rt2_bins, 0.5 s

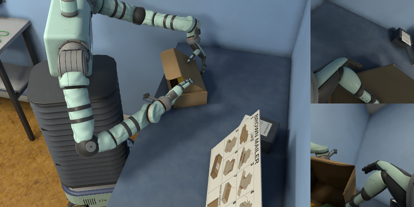R 468 -164 137, 55 70 -44, 65 -3 76, 81, tips 13 -11 103, 18 88 105, 4 89 106. L 557 10 102, -43 -78 -45, -74 2 67, 81, tips 13 12 103, 17 -88 105, 4 -89 105. Base. Camera 276 -1290 1173, 4 71 -70, 99 -10 -4

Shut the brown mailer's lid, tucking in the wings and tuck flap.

0 103 125 161 74 137 167 0 128 128 128 128 128 128 128 128 128 128 128 128 128 128 128 31 128 126 128 128 128 128 128 128 128 128 128 128
